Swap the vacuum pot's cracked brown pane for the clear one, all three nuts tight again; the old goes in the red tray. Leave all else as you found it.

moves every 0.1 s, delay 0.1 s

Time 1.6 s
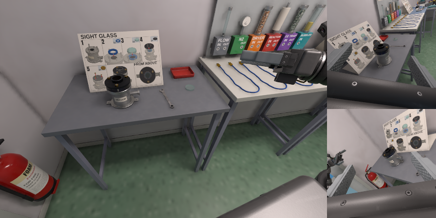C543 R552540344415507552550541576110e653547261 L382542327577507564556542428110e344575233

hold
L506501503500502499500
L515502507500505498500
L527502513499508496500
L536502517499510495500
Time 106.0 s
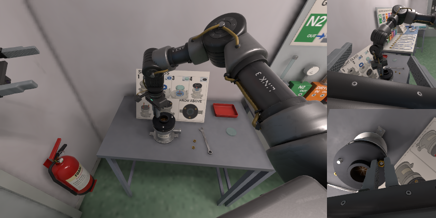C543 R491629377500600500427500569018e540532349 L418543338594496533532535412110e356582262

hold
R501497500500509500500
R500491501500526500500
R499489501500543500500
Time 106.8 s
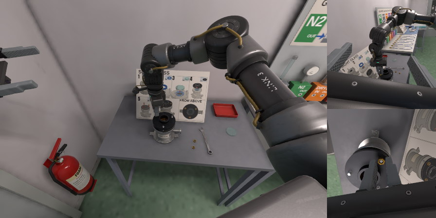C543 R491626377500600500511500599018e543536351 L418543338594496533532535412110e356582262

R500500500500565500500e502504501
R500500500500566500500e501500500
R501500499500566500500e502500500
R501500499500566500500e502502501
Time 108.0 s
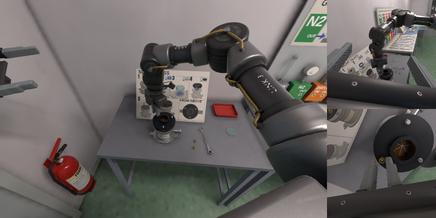C543 R491627377500600501535501406018e543537351 L418543338594496533532535412110e356582262

R501500500499554500500
R500503500500539500500e501504501
R501509499500520500500
R500510499
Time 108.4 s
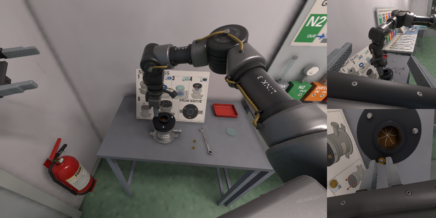C543 R491627377500600500482500402018e543539352 L418543338594496533532535412110e356582262

hold
R500502500
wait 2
R500499500500500500491
hold
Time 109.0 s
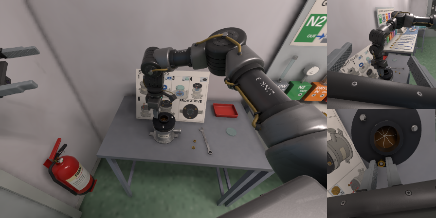C543 R491630377500600500480500402018e543540352 L418543338594496533532535412110e356582262

R500500500
hold
R500500500500487500500
R500500500500465500500
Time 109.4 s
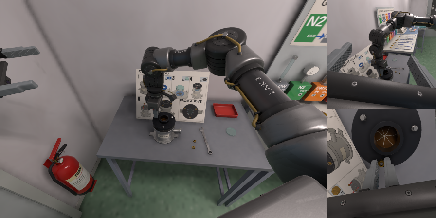C543 R491630377500600500480500402012e543540352 L418543338594496533532535412110e356582262

R500500500500447500500
R500500500500439500500e496486496
R500500500500438500500
R500500500500437500500
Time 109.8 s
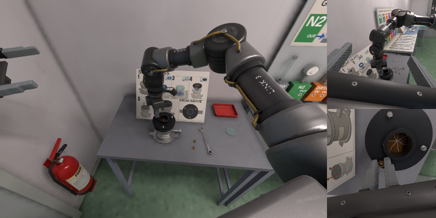C543 R491629377500600500557500418012e542535351 L418543338594496533532535412110e356582262

R500500500500437500500
R500500500500437500500e499494498
R500500500500438500500e501500500
R500500500500438500500e502500500
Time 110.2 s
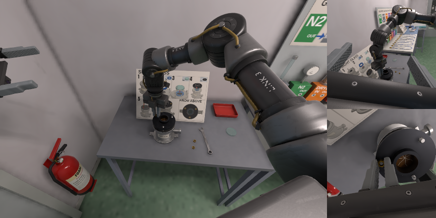C543 R491629377500600500598500479012e541533350 L418543338594496533532535412110e356582262

R500500500500437500500e501500500
R500500500500437500500e501499500
R500500500500438500500e501500500
R500500500500438501500e501499500
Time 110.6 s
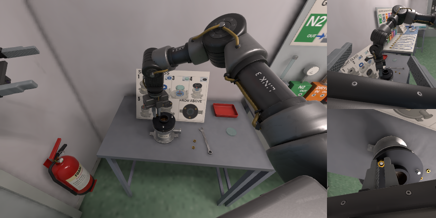C543 R491629377500600500580500560012e541533350 L418543338594496533532535412110e356582262

R500500500500438500500e501500500
R500500500500437500500e501499500
R500499500500437500500e500499500
R500499500500438500500e501500500
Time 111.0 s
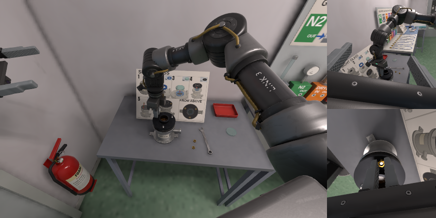C543 R491629377500600500509500600012e541532350 L418543338594496533532535412110e356582262

R500498500500437500500
R500498500500437500500e500498499
R500498500500450500500
R500499500500473500500
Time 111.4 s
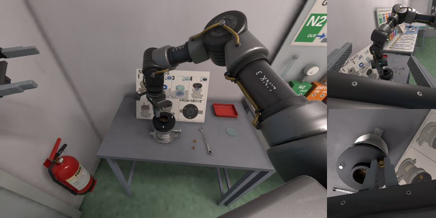C543 R491629377500600500432500573012e541531349 L418543338594496533532535412110e357582262

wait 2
R500500500500500500500
hold
R500498499
R501489499500502500500
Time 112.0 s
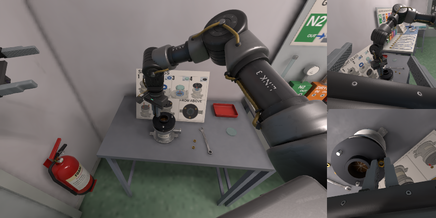C543 R491629377500600500422500562012e540531349 L418543338594496533532535412110e356582262

R505480496500504500500
R519481484500511500500
R534490470500519500500
R545503462500527500500
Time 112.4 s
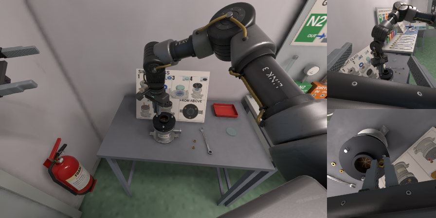C543 R496623373500600500428500570012e550526349 L418543338594496533532535412110e357582262

R548514459499532500500
R548524459499536500500
R546530459499538500500
R543536461500539500500
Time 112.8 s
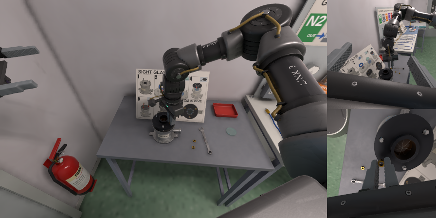C543 R516630355500600500471500596012e570532351 L418543338594496533532535412110e356582262

R540540464500538500500e531528502
R536546469499536500500
R530549474499532500500
R521548482499526500500
